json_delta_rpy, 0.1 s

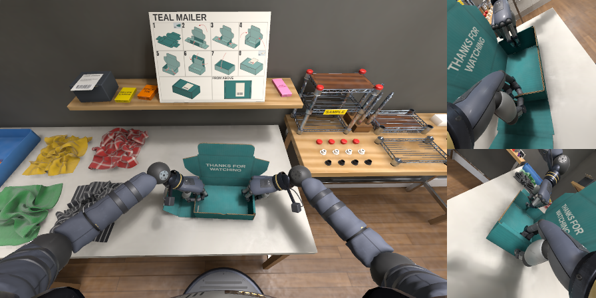R 438 -116 41, 6 19 -98, 4 98 19, 12, tips 16 35 123, 23 62 124, 6 62 123, -10 44 55, -22 42 50. L 426 110 37, -15 0 -99, -31 95 5, 0, tips 15 -39 106, 19 -53 108, 6 -45 63, -10 -43 56, -22 -42 51. Base. Head 0 50. Camera 120 2 736, 64 0 -77, 0 -100 0

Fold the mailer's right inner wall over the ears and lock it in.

{"right": {"position": {"x": -0.1, "y": 0.0, "z": 5.0}, "grip": 0.00, "thumb": {"thumb_x": 0.5, "thumb_y": 7.9, "thumb_z": -4.2}, "index": {"index_x": -0.8, "index_y": -3.6, "index_z": -0.7}, "middle": {"middle_x": 0.0, "middle_y": -2.7, "middle_z": -1.0}, "little": {"little_x": 0.6, "little_y": -1.0, "little_z": 1.0}}}
